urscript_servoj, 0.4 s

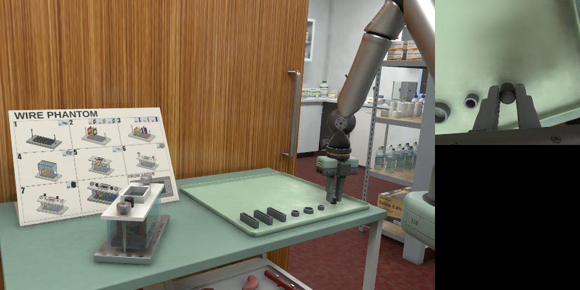R joints 85 30 20 138 -37 17 55, 172 -310 893, 0 0 -100, -100 -5 0, 18. Torso joints 589. Base. Camera 739 643 1242, -21 -96 -19, -98 21 4
servoj([1.4891, 0.5199, 0.3549, 2.4050, -0.6379, 0.2972, 0.9544])
rq_move(214)
set_torso([0.589])
set_base([0.000, 0.000, 0.0000])

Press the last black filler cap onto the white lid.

servoj([1.4284, 0.4708, 0.5029, 2.3295, -0.5352, 0.4468, 1.0328])
rq_move(255)
set_base([0.000, 0.000, 0.0001])
